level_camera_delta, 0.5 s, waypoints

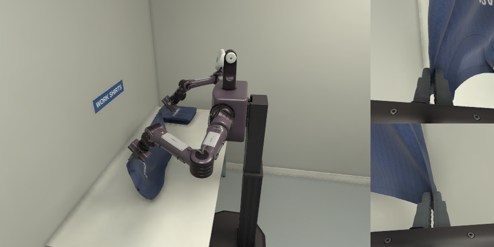R -209 795 1717, -71 66 23, -63 -75 20, 3. L -315 791 1112, -60 75 27, 68 66 -31, 5. Base. Camera 1909, -2 47 88, 100 4 0

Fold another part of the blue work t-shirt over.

R468432517506500518503 L454433517507496518502
